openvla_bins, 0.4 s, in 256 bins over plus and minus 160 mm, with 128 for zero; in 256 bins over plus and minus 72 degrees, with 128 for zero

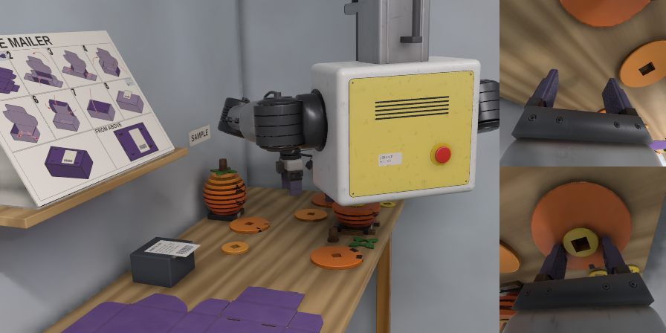R 287 97 1914, 5 97 24, 51 -23 83, 60. L 138 72 1881, 5 97 24, 24 22 -95, 74. Base. Camera 592, -5 -97 -24

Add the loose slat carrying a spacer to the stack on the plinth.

133 116 128 128 121 126 118 136 129 131 128 128 128 200 128 128 128
